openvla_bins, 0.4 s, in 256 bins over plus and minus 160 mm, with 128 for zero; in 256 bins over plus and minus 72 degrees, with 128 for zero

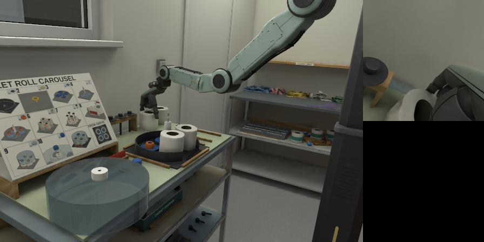R -174 -41 1489, -5 96 27, -69 -23 68, 76, tips 19 -8 149, 19 120 150, 8 52 89, -14 48 80. Base. Camera 1342, 5 -96 -27

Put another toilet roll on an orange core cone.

128 128 128 128 128 128 149 128 133 128 128 124 128 128 128 128 128 128 128 128 128 128
